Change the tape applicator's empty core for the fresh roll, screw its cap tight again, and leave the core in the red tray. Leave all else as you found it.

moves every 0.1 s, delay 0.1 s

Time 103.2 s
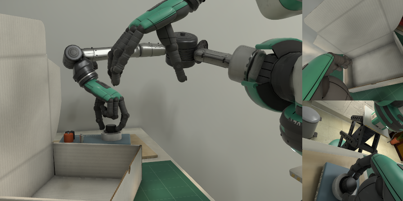C508 R470552496500600499599500485035t515522624i524572626m507572625r490540566l479539560e522497522 L499508404500600500598500517096t515512623i521394624m504394625r487393622l472396602e552488332

R500500501501477500500
R499499501501490500500
hold
hold
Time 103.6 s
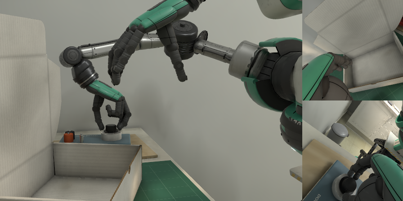C508 R470552497501600500598499522035t515522624i524572626m507572625r490540566l479539560e521492517 L499508404500600500599500517096t515512623i521394624m504394625r487393622l472396602e552488332

hold
R501499500500501501500t500504500i500494499m500496500
R500500501500503501500t500510500i500493499m500490500
R500500501500505500500t500510500i500494500m500490500
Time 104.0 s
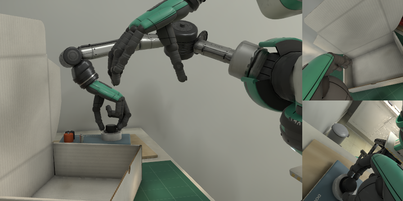C508 R470552497500600500598500520027t515526624i524567625m507568625r490540566l479539560e521492517 L499508404500600500599500517096t515512623i521394624m504394625r487393622l472396602e552488332

R500500500500506500500t500501500i500496500m500498500
R500501500500511500500t501505499i500499500m500497499
R500501500500521500500t502520494i499493498m499490496r500500498l500500498
R500501501500533500500t504533487i498486495m499484493r500500497
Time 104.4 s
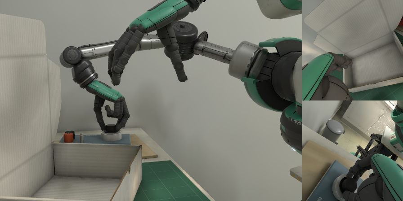C508 R470552497500600500600500504023t514528625i524565625m507566626r490540565l479539559e521493518 L499508404500600500599500517096t515512623i521394624m504394625r487393622l472396602e552488332

R500501501500545500500t505537483i497483493m499482491r500500497l501500497
R500501501500553500500t505537483i497482493m499481491r500500497
R500501501500557500500r500500497l501501497
R500501501500557501500t506536484r500500497
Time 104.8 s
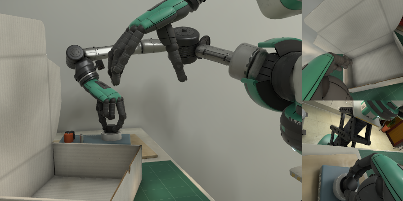C508 R470552497501600500586499449020t514530624i524564625m506565625r490540562l479539556e524495525 L499508404500600500599500517096t515512623i521394624m504394625r487393622l472396602e552488332

R500500501501557501500r500500497l500500498
R500501501501557501500r500501497l500500498
R500501502500558500500
R500501502500558501500
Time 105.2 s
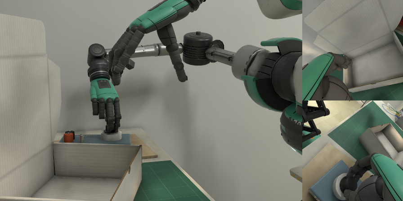C508 R471552497501600501516500401020t515530624i524564625m506565625r490541558l479540553e541499545 L499508404500600500599500517096t515512623i521394624m504394625r487393622l472396602e552488332

R499501502500557501500t505535484m500481492r499501498l500501498
R499501502501557501500
R499502502501557501500
R500502501501557501500t504534485r500502499l500501499
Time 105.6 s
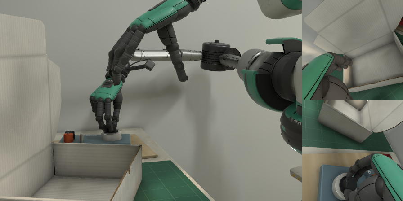C508 R471552496502600500450501414020t515530624i525565625m507565625r490541556l478541551e553505553 L499508404500600500598500517096t515512623i521394624m504394625r487393622l472396602e552488332

R500502501500557500500
R499502501500557500500
R499502501501557500500i496483494m499482493
R499502501501557500500
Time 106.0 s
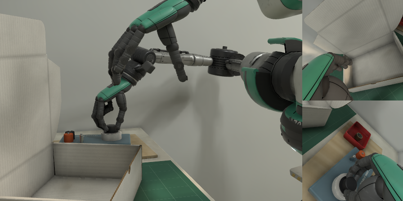C508 R471553496501600499401501483020t515529624i525564625m507565625r490543556l478542551e559509556 L499508404500600500599500517096t515512623i521394624m504394625r487393622l472396602e552488332

R499502501501557500500
R499502501500557500500
R498503501501558500500
R499502501501558500500
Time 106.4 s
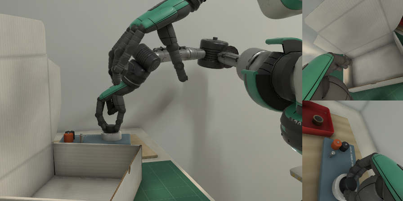C508 R471553496500600498418501557021t515528624i524564625m507564625r490543556l478542551e547500549 L499508404500600500599500517096t515512623i521394624m504394625r487393622l472396602e552488332

R499502500501557499500m499484494
R499503500500557499500
R499502501500557499500
R500502501500557499500
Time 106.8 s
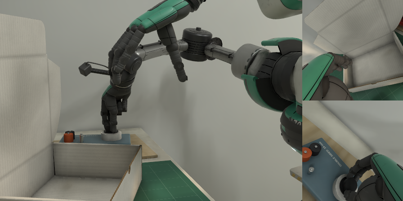C508 R471552496499600500473500596021t514528624i524564625m506564625r490543556l478542551e535495538 L499508404500600500599500517096t515512623i521394624m504394625r487393622l472396602e552488332

R500502500500557499500
R500502500501553499500
R500502500501544500500
R500502500500531500500t506534486i498484495
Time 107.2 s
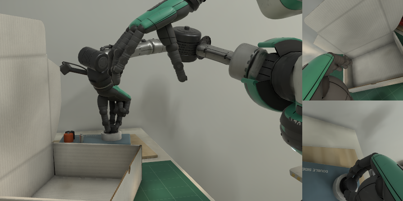C508 R470552497500600501546499589020t514529624i524564625m506565625r490543556l478542551e525495525 L499508404500600500599500517096t515512623i521394624m504394625r487393622l472396602e552488332

R500502500500516500500
hold
Rt505533487i497485495m499485494
Rt505532487
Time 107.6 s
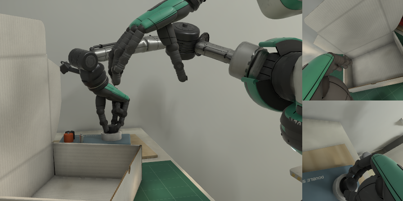C508 R470552497500600502563499578020t514529624i524564625m506565625r490543556l478542551e523492520 L499508404500600500599500517096t515512623i521394624m504394625r487393622l472396602e552488332

R500500500500500500500t504527490i497488496m499487495
R500499500499498500500t502512497i499495498m500495498
R501497501498494500500t500499500i501500500m501500500
R501497501498482501500i501500500m501501500
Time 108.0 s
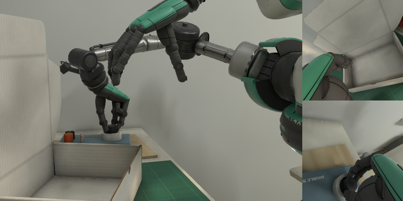C508 R470552497500600501562499578022t514528624i524565625m506565625r490543556l478542551e523492520 L499508404500600500599500517096t515512623i521394624m504394625r487393622l472396602e552488332

R500497500499469501500t500499500i500501500m501501500e511490511
R500498500500456501500t500499500i500502500m500502500
R500498500501449500500t499496500i500504500m500504500
R501499500501445500500t500494499i500506500m500506499r500499502l500499501e524498530
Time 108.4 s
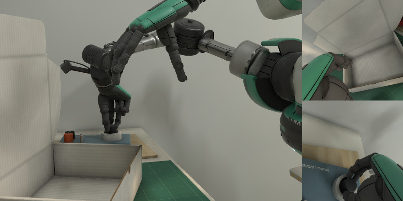C508 R470552497500600499511501599029t515524625i525568625m506569626r490543556l478542551e529489528 L499508404500600500599500517096t515512623i521394624m504394625r487393622l472396602e552488332

R500499500500444500500t500496500i499504500m500504500r500498506l501498505
R501499500500443500500t501499500m500501500r500498504l500499504
R501500501500443500500r500498506l501499506e535526541
R501500501500443501500r500499505e538538541
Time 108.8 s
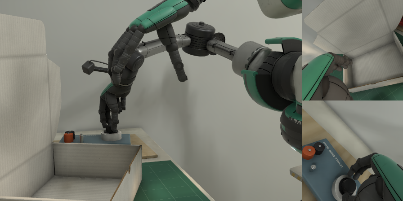C508 R471551496500600499438501579036t515521624i524571625m506572625r490540561l478540556e541493542 L499508404500600500599500517096t515512623i521394624m504394625r487393622l472396602e552488332

R500500502500444501500l501499504
R500499502500444501500r500500502l500500502
R501499502500444500500
R501500501500444500500r500500501
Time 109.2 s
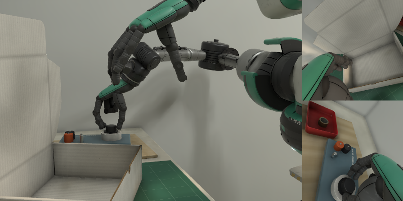C508 R471551496501600500401501512035t515521624i524571625m506572625r490540565l479539559e555507554 L499508404500600500599500517096t515512623i521394624m504394625r487393622l472396602e552488332

R500500502500445500500
R499501501500446500500
R499500501499447500500
R500501501499446500500
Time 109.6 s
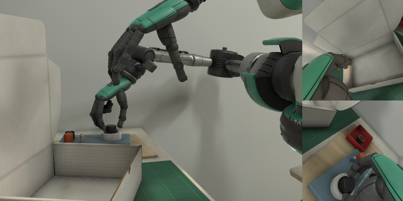C508 R471552497500600501419501442035t515521624i524571625m506572625r490540566l479539560e560511556 L499508404500600500598500517096t515512623i521394624m504394625r487393622l472396602e552488332

R500500500499444500500e478486490
R499500500499443500500
R499499499500443500500e461480478 Le501499500
R500502499500443500500
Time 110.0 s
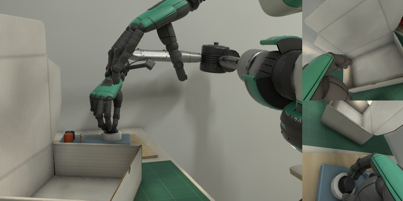C508 R471551497500600500472499404035t515521624i524571625m506572625r490540566l479539560e553507553 L499508404500600500599500517096t515512623i521394624m504394625r487393622l472396602e553488332

R499500499500443500500
R500500499500442500500e456490464
R501500499501442500500
R501500499501443500500
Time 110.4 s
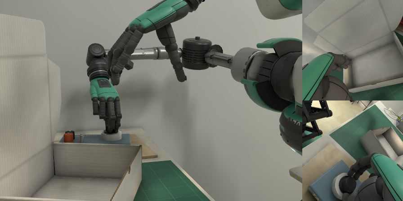C508 R470552497499600499557500418035t515521624i524571625m506572625r490540566l479539560e533501538 L499508404500600500598500517096t515512623i521394624m504394625r487393622l472396602e552488332

R501501499501443500500e467496461
R500501500501443500500
R500501500502443500500e482480465
R500500500502449500500e489474469 Le500500500
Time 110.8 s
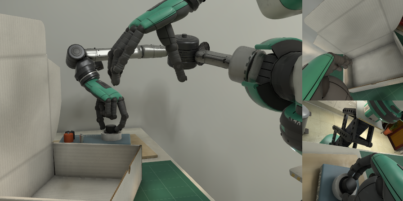C508 R470552496499600498596500471035t515521624i524571625m506572625r490540566l479539560e524500527 L499508404500600500598500517096t515512623i521394624m504394625r487393622l472396602e552488332

R501498501502458500500e496475478
R501499501501473500500
hold
hold
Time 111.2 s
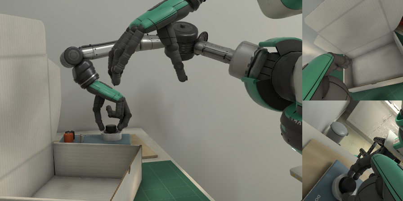C508 R471552497500600499598500521035t515521624i524571625m506572625r490540566l479539560e521492518 L499508404500600500599500517096t515512623i521394624m504394625r487393622l472396602e552488332

hold
hold
Rt500503500i500497500m500496500
R500499500500502500500t500509500i500491500m500491500
R499499500500505500500t500502500i500499500m500499500
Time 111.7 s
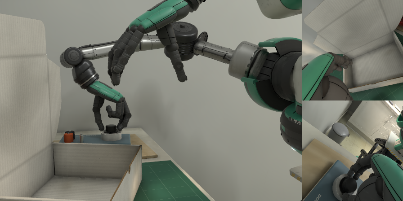C508 R471552497500600499598500521032t515523624i524570625m506569625r490540566l479539560e521492518 L499508404500600500599500517096t515512623i521394624m504394625r487393622l472396602e552488332

R499500500500506500500t501512497i499495498m500495498r500500499l500500499
R500501500500509500500t502524492i498489496m499489495r500500497l501500497
R501502500500519500500t504535485i498482494m499482492
R501503500500531500500r500500497l501500497
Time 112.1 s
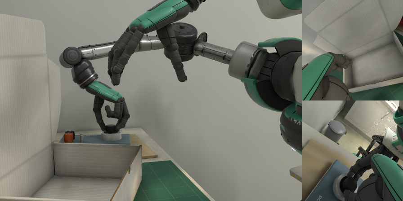C508 R470552497500600500599500513023t515529624i524566625m506567625r490540565l479539558e521493518 L499508404500600500599500517096t515512623i521394624m504394625r487393622l472396602e552488332

R500504500500543500500t504534485i497483494r500500497
R500504500500551500500i497484495r500500497l500500498
R500503500499555500500r500500497l500500498
R500503499499556500500
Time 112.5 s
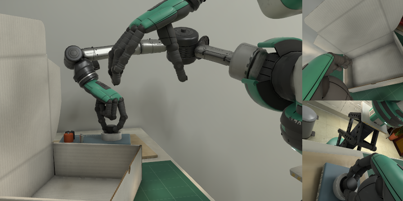C508 R470552497500600500592500461021t515529624i524565624m506565624r490540561l479539555e524496524 L499508404500600500599500517096t515512623i521394624m504394625r487393622l472396602e552488332

R499503499500557500500r500501497l500501498
R499503499500557501500
R499502500500557501500
R499503500500557501500r499501499l500501498
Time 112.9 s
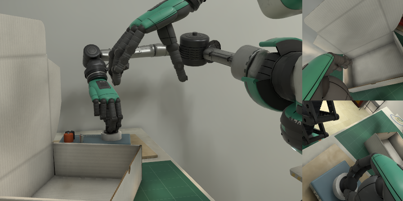C508 R470552497500600500530500405021t516529624i524565624m506565624r490541558l479540553e540500544 L499508404500600500599500517096t515512623i521394624m504394625r487393622l472396602e552488332

R499503500500557500500
R499503500500557501500
R499503500500552501500m499485494r500502499l500501500
R498503500500546501500
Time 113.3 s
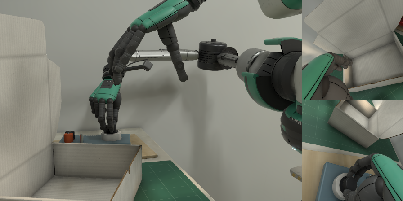C508 R471553496501600500464500407021t516529624i524565624m506565624r490541557l478541551e552505553 L499508404500600500599500517096t515512623i521394624m504394625r487393622l472396602e553488332

R498504500500539501500
R499504500500534501500
R499504500500531500500
R498504500500531500500
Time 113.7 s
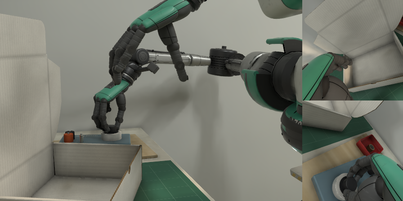C508 R471553496500600499417499444021t516529624i524565624m505565624r490543556l478542551e561511557 L499508404500600500598500517096t515512623i521394624m504394625r487393622l472396602e552488332

R498504500500531500500
R499504501501531500500
R499504501501531499500
R499504501501531499500
